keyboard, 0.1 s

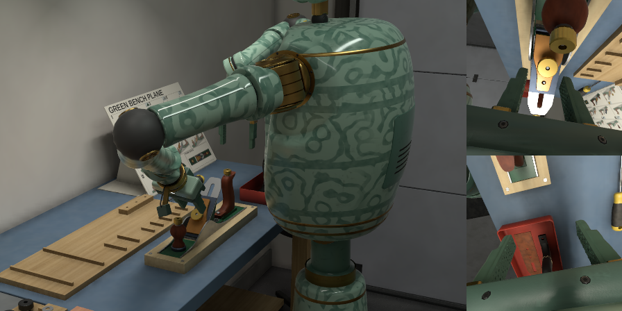R 12 543 1870, -1 100 0, -90 -1 44, 80. L -99 618 1572, 29 74 60, -87 -6 49, 43. Base. Camera 1616, 0 30 95, 100 0 0

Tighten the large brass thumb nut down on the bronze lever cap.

L> r14 s10 k2 e8 j7 z37
